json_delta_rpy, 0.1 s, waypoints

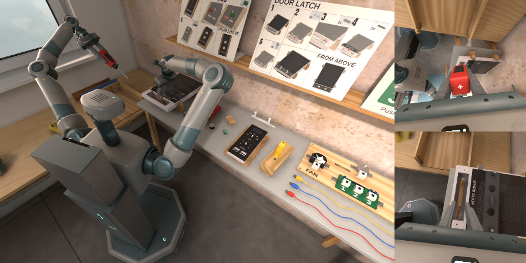R 530 21 990, 15 39 -91, 93 -36 0, 30. L 567 396 1134, -1 -70 -71, 100 -2 0, 42. Base. Camera -307 -513 1654, 65 23 -72, 33 -94 0

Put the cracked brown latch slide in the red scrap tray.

{"right": {"position": {"x": -0.3, "y": -0.7, "z": -19.1}, "rotation": {"roll": -0.3, "pitch": -0.2, "yaw": -0.3}}, "left": {"position": {"x": -0.5, "y": 0.6, "z": 1.2}, "rotation": {"roll": 0.2, "pitch": 0.1, "yaw": 0.0}, "grip": 0.25}, "base": {"forward": 0.0, "left": 0.7, "turn_left": 0.0}}
